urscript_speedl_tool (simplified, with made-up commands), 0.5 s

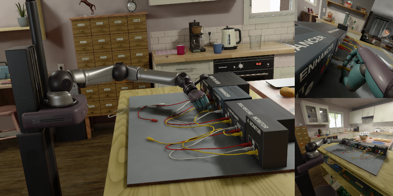R 252 507 1430, 41 83 -39, 1 -43 -90, 1, tips 15 35 106, 19 56 108, 6 45 63, -10 43 55, -22 42 51. Base. Camera 547, -2 28 96, 100 8 0

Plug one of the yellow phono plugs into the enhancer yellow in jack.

speedl(in_tool([0.010, 0.002, 0.001, -0.03, -0.11, 0.12]), a=5)
rq_move(255)
set_thumb([0.000, 0.000, 0.000])
set_index([0.000, 0.000, 0.000])
set_middle([0.000, 0.000, 0.000])
set_ring([0.000, 0.000, 0.000])
set_little([0.000, 0.000, 0.000])
set_base([0.000, 0.000, 0.000])
